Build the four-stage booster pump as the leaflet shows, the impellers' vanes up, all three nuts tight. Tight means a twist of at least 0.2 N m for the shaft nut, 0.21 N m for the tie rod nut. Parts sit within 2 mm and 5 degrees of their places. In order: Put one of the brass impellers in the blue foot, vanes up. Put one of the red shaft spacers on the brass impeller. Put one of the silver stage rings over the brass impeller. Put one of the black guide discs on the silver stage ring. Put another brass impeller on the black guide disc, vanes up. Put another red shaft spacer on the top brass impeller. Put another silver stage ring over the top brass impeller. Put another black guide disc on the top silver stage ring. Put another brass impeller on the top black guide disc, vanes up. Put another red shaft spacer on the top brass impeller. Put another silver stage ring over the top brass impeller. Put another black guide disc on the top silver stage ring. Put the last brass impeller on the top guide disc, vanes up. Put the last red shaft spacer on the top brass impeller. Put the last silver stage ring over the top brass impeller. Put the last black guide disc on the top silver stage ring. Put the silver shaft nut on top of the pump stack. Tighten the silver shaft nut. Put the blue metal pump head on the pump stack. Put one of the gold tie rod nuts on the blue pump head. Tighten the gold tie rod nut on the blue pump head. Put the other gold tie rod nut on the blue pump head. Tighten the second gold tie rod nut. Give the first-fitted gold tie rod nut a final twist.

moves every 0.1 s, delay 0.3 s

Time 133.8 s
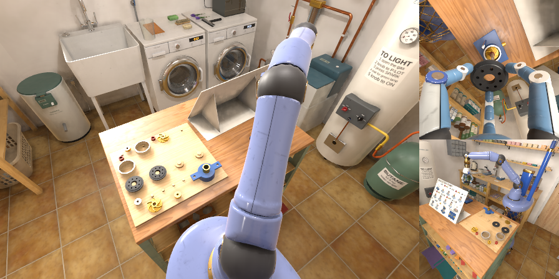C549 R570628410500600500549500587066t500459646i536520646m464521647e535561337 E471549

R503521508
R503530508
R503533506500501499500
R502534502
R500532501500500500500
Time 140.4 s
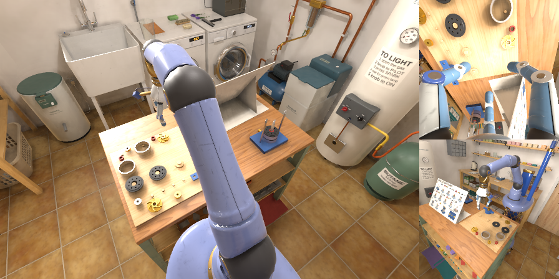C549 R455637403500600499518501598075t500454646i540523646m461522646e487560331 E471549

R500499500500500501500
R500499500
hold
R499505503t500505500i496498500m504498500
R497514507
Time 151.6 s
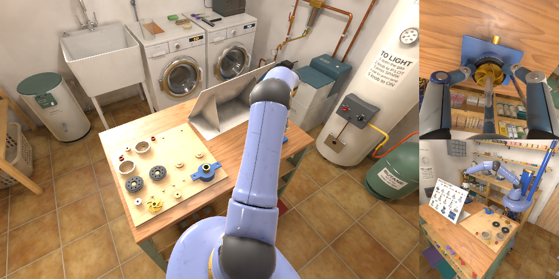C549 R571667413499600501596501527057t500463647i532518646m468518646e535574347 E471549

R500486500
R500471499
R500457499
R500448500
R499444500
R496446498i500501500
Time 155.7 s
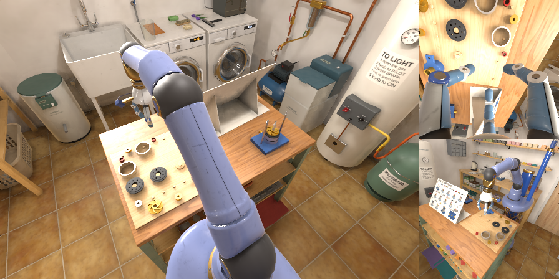C549 R442637399500600500481500598059t500462647i532519646m467519646e484561330 E471549

hold
hold
R497509504t500505500i497498500m504498500
R494520509t500511500i492495500m509495500
R490532515t500513500i490494500m510495500
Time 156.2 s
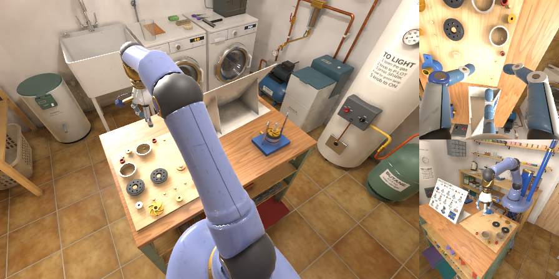C549 R442637399500600500481500598059t500462647i532519646m467519646e484561330 E471549

R488539518t500508500i490494500m510494500
R488542519t500506500i496498500m504498500
R489543518i496498500m504498500
R491540514t500504499i496498499m503498499
R493537510t500501500i498499500m502499500
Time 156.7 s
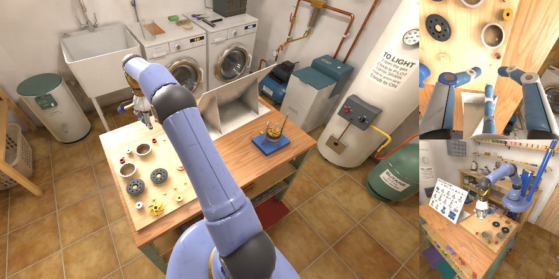C549 R437653406500600499481501598033t500476647i521512647m478512647e479576338 E471549

R496534506
R498532504t500499500
R499528502
R500522501
R500513500
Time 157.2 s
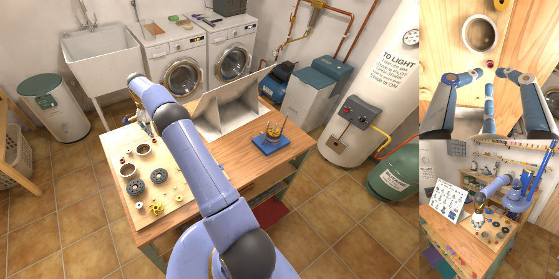C549 R434673411500600499481501598028t500478647i519511646m481511646e475591344 E471549

hold
hold
hold
R500505500
R499511499
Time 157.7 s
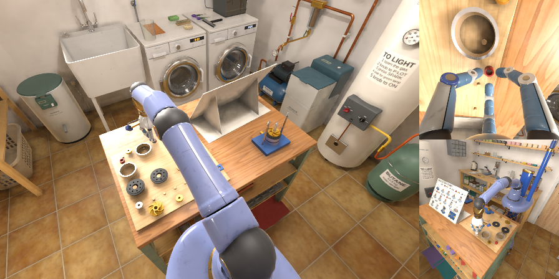C549 R434679411500600500481500598029t500478646i519511646m481511646e475594345 E471549

R499512499
R499509500
R500505500
hold
hold
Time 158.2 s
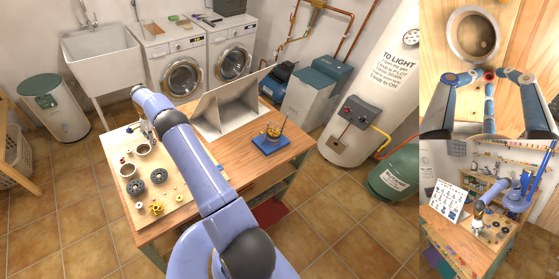C549 R434683411500600500481500598029t500478646i519511646m481511646e474596345 E471549

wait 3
Rm500499500
R500501500
hold
hold
Rt500505500i496497500m504498500
hold
Rt500505500i496497500m504498500
Rt500505500i496498500m504498500
R500498499t500505500i496498500m504498500
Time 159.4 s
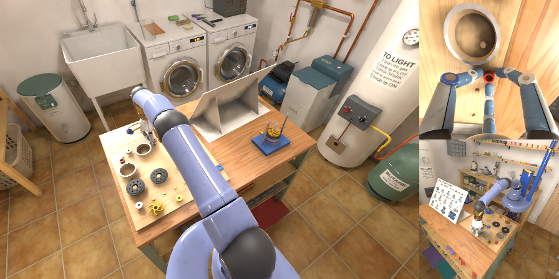C549 R434684411500600500480500598024t500481647i518510647m482510646e474597345 E471549

R500493499t500501500i499499500m501500500
R500484500t500503498i495497497m505497497
R501475500t500506496i491494495m508494495
R507467496
R517461490i492496496m507496496
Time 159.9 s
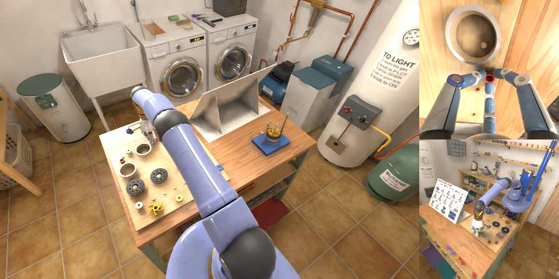C549 R434682411500600500480500598018t500484647i515509647m485509647e475595344 E471549

R527461484
R536467479i493496496
R542473476
R544475476
R545476479
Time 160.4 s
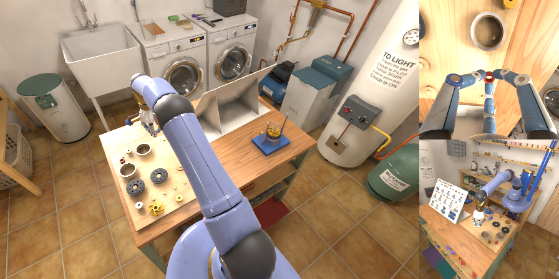C549 R442664406499600500481499598016t500485646i514508646m486508646e482572338 E471549

R547477482
R549479487499501499500
R551481492499505499500
R553483497499509499500
R554485501499510499500
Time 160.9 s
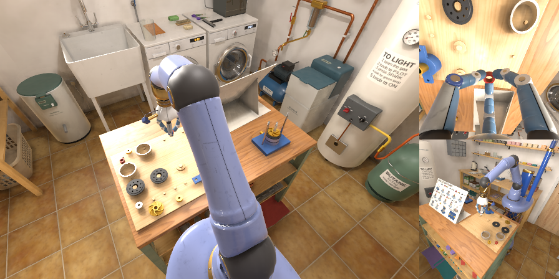C549 R465652395499600501481499598016t500485646i514508646m486508646e496552326 E471549

R554488505499510499500
R553489509500511500500
R553490510500511500500
R553489509500510499500
R553489510500510499500
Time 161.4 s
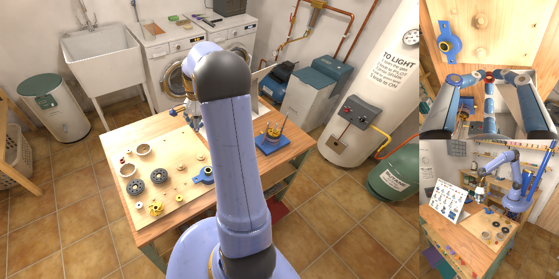C549 R492644395500600500496500600016t500485646i514508646m486508646e507546322 E471549

R553490510500511500500
R553490510500511500500
R553490510500510499500
R553490510500510499500
R553490509500510500500
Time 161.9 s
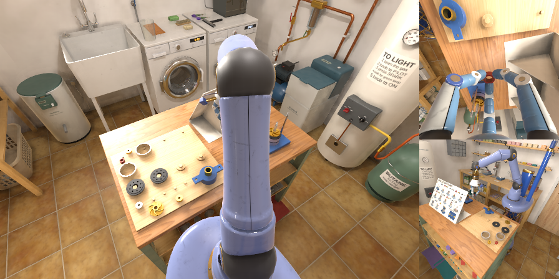C549 R520638400499600500516500599016t500485646i514508646m486508646e516547324 E471549

R553490509500510500500
R553490510500511500500
R553490510500511499500
R553490509500510499500
R547491508500509500500
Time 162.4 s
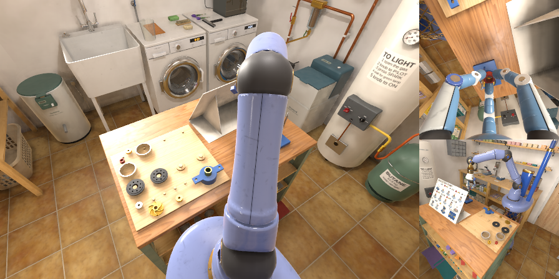C549 R548633405499600500534500594016t500485646i514508646m486508646e526552330 E471549

R537493507501507500500
R523496504501505499500
R510498501
hold
hold
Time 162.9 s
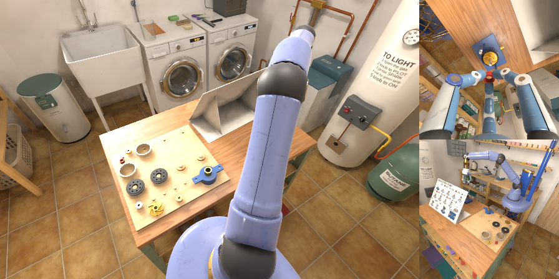C549 R571628409500600500548500588016t500485646i514508646m486508646e536560336 E471549

hold
hold
R500511501
R500522502
R500530502500499501500
R500533502
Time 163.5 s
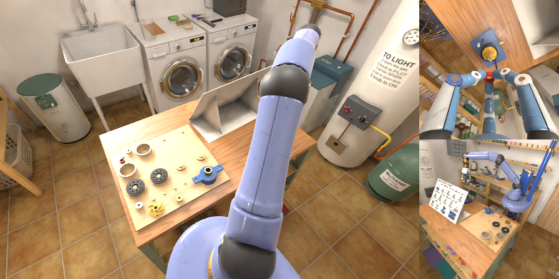C549 R573628409500600500549500587016t500485646i514508646m486508646e536561336 E471549

R500533500500500500500
R499531500
R499525500
R500519500
R500515500
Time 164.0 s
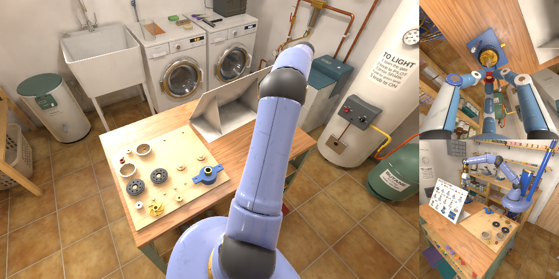C549 R573645410500600500549500587016t500485646i514508646m486508646e537564339 E471549

R500513500
R500507500
hold
hold
hold
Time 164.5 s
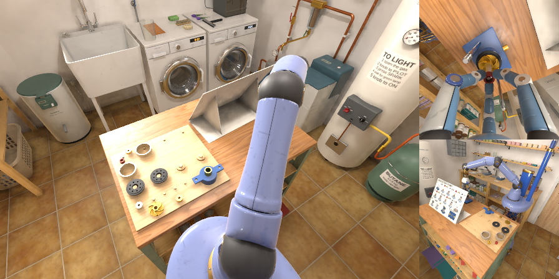C549 R573654410500600500549500587016t500485646i514508646m486508646e537566341 E471549

hold
R500504499
R500507499
R499509499
R499510500500501500500
R500514500
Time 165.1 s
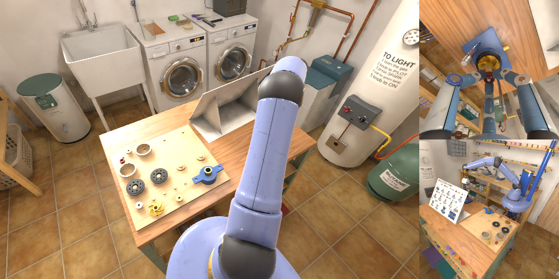C549 R573655409500600500549500587016t500485646i514508646m486508646e537567341 E471549

R500518500
R500516500
R500511500
hold
R500502500
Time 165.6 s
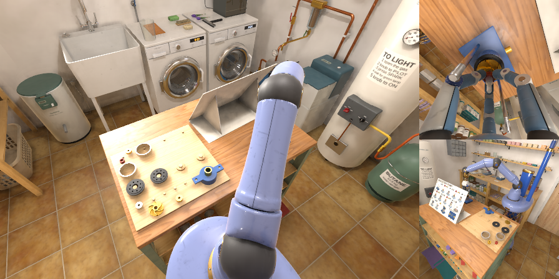C549 R573663409500600500549500587016t500485646i514508646m485508646e538569343 E471549

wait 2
Rt500503499i497498498m504498498
Rt500500501i500500501m501500500
Rt500499500i501500500m499500500
Rt500498500i501501500m499501500
Rt500498499i502501499m498501499
Rt500498500m498501500
Rt500498500
Rt500498500
R500492500
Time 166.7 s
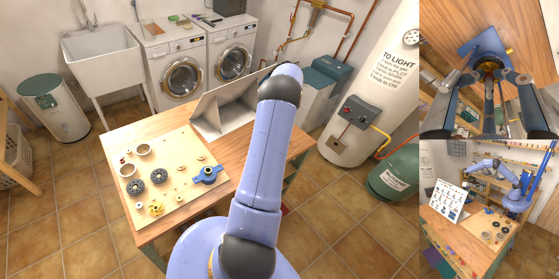C549 R573664409500600500549500587022t500482646i516509646m483510646e538570343 E471549

R500479500
R500463500t500499500i501501500
R500451499i501501501
R497446498i501501501
R491446497499499500500
R478458494499498500500
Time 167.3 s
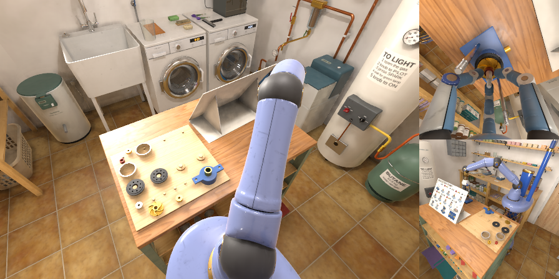C549 R573656409500600500550500587024t500480646i517510646m483510646e537567341 E471549

R462476491499497500500
R450491487499495500500
R446499486499495500500
R445501486500495501500
R445501486500495501500
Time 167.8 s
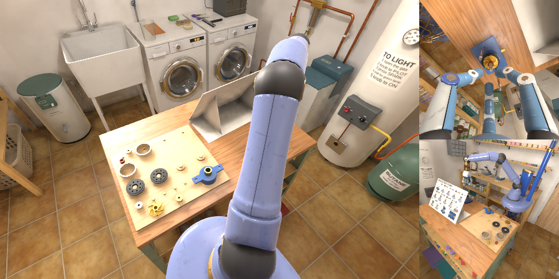C549 R561633406500600500546500589025t500480646i518511647m482510646e528554332 E471549

R445501485499495500500
R445501485499496500500
R445501485499496500500
R445501485500495501500
R445502486500495501500
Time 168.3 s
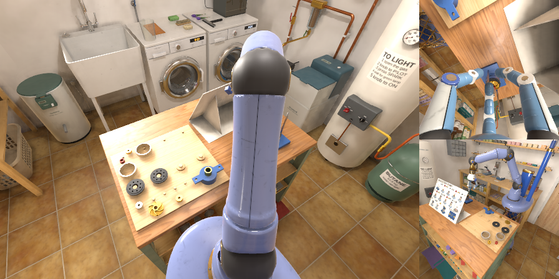C549 R532634399500600500538500592025t500480646i518511647m482510646e517545322 E471549

R446502486499495500500
R445501485499495500500
R445501485500496501500
R446501485500496501500
R446501486500495500500
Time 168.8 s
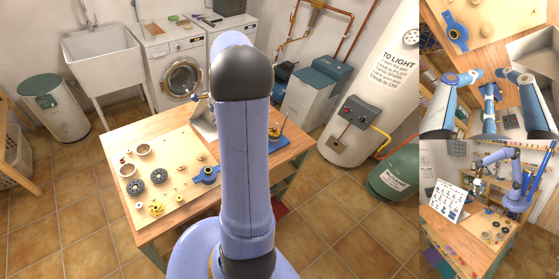C549 R503635392501600500530500595025t500480646i518511647m482510646e508542315 E471549

R446502486500495500500
R445502485500495501500
R445501485500495501500
R446501486499495500500
R446502486499495500500
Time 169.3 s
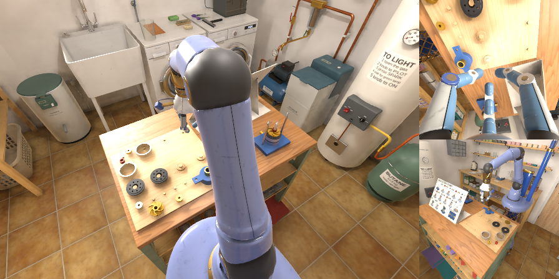C549 R475636384501600500522500598025t500480646i518511647m482510646e499542313 E471549

R446502485500496501500
R445501484500496501500
R445501485500495501500
R446502486500495501500
R446502486500495501500
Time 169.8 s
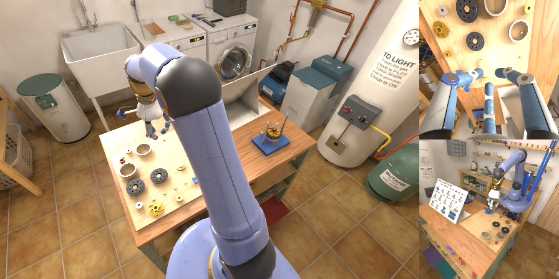C549 R446636376500600500514500599025t500480646i518511647m482510646e488547314 E471549

R452501487501496500500
R462501489501497500500
R476501493500498501500
R489500497
hold
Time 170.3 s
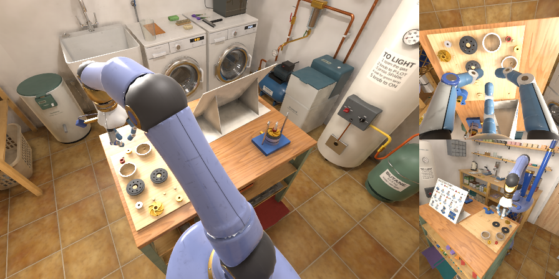C549 R419637370501600500506500600025t500480646i518511647m482510646e475555315 E471549

hold
hold
hold
R500512501t500496501i503501500m497502501
R500527501t500491501i508504500m492505501
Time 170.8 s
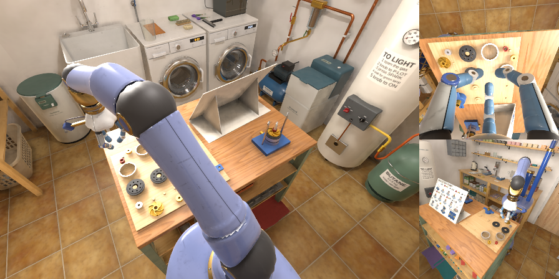C549 R414637368500600500504500600025t500480646i518511647m482510646e473556315 E471549

R499541501t500486500i512507500m487507500
R499547501t500483500i515509500m485509500
R500548501t500483500i516509500m484509500
R500544501t500488500
R500540500i507504500m493504500
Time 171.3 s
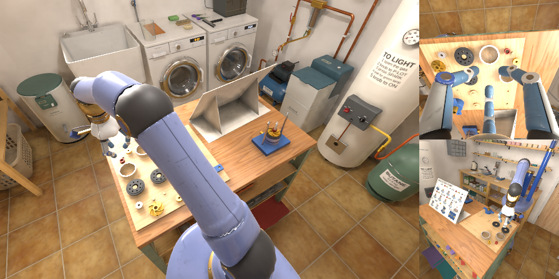C549 R414652369500600500504500600052t500465647i529517647m471517647e470560318 E471549

R500536500
R500531500
R500525500
R500514500
hold
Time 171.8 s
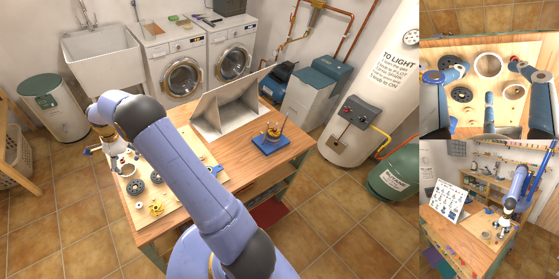C549 R414673369500600500504500600077t500453647i541523647m460523647e466569322 E471549

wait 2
R500500500
R500501499
R500506499
R500511498
R500512499
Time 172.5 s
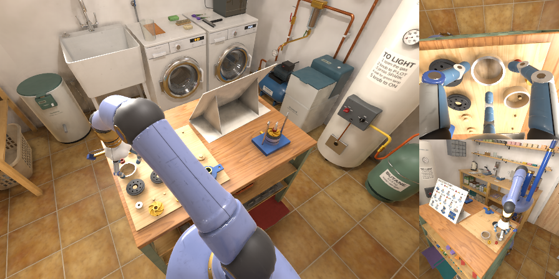C549 R414677369500600500504500600078t500453647i541523647m459523647e465570323 E471549

R500509499
R500505500
R500502500
hold
hold
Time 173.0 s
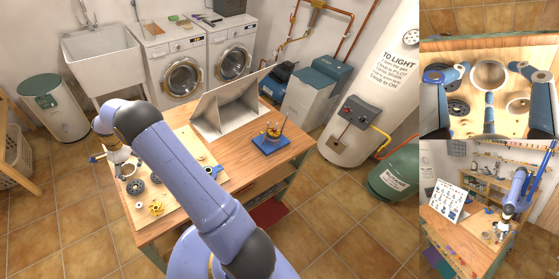C549 R414681368500600500504500600078t500453647i541523647m459523647e464573324 E471549

Rt500505500i496498500m504498500
hold
Rt500505500i496498500m504497500
Rt500505500i496497500m504497500
Rt500501500i495497500m504497500
Rt500502499i497498499m503499499
